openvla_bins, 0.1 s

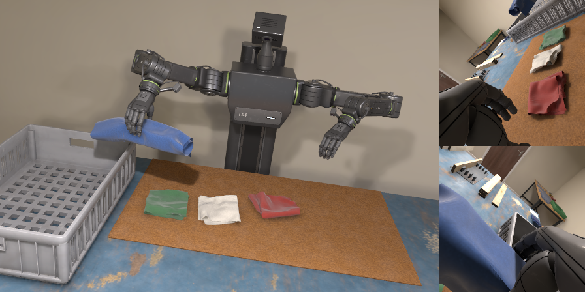R -235 -49 1359, -13 94 32, -28 27 -92, 58, tips 16 -2 105, 17 69 106, 3 68 106, -10 68 102, -23 64 91. L 373 27 1551, -22 93 29, 66 -8 75, 40, tips 13 -13 104, 18 -66 105, 3 -65 105, -11 -66 102, -23 -68 92. Base. Camera 807, 10 -90 -41

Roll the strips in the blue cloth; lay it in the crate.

128 128 128 128 128 128 138 128 128 128 128 128 128 128 128 128 128 128 128 128 128 128 128 128 128 128 128 128 127 128 128 128 128 128 128 128 128 128 128 128 128 128 128 128 128 125 129
